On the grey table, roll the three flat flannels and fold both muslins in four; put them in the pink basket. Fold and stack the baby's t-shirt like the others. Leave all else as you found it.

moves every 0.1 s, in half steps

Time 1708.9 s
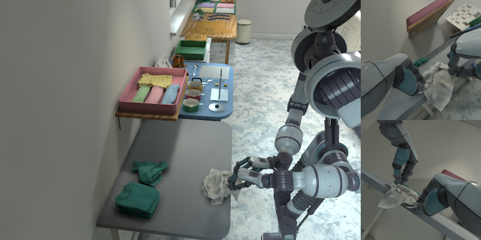C534 R573782546421560490441420493000t520547654i529564655m504561655e678744657 L563774519454587519580549466000t521450653i530435654m506437654e720730489

hold
hold
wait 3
Lt501498500i500503500
hold
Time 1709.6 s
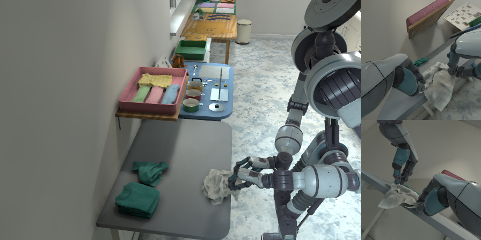C534 R573782546421560490441420493000t520547654i529564655m504561655e678744657 L563774519454587519580550466000t521450653i530435655m506437654e720730489

Li500503499
Lt501497499
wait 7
Lt501498499
Li500502499
hold
hold
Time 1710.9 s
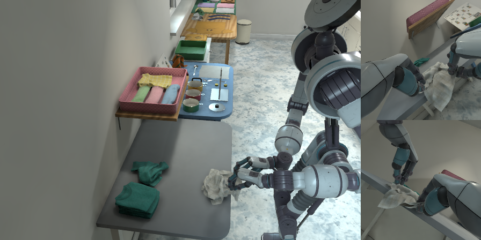C534 R573782546421560490441420493000t520547654i529564655m504561655e678744657 L563774519454587519580550466000t521450652i530436654m506437654e720730489

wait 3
Li499503499
hold
hold
Li500502500
hold
Li500502499
hold
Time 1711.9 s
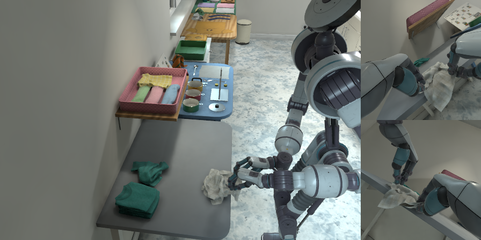C534 R573782546421560490441420493000t520547654i529564655m504561655e678744657 L563774519454587519580550466000t521450652i530436655m506437654e720730489

Li500502499
hold
hold
hold
hold
hold
Lt501497500i500503499
hold
hold
Lt501498499i500502499
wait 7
Li499503499
hold
hold
hold
Li500502500
hold
